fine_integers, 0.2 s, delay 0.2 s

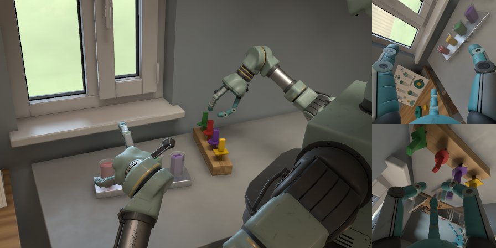R 588 -372 181, 39 46 -80, -81 58 -6, 37, tips 0 -27 147, 23 13 147, -23 13 146. L 495 158 257, 77 -52 -37, -64 -64 -43, 142, tips 0 82 147, 71 -41 147, -71 -41 147. Base. Camera -60 692 759, 52 -72 -46, -79 -61 6
58823,-37206,18051,-11802,22326,3138,3701,0,-2650,14659,2286,1317,14650,-2315,1315,14648,49521,15779,25684,21924,-13118,17209,14210,0,8202,14656,7110,-4105,14652,-7111,-4103,14652,0,0,0

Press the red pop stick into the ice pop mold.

59708,-37291,16095,-10932,22917,3645,3751,0,-2660,14658,2313,1342,14661,-2289,1335,14661,49520,15766,25679,21926,-13125,17202,14210,0,8202,14656,7110,-4106,14652,-7111,-4103,14652,6,-8,-1
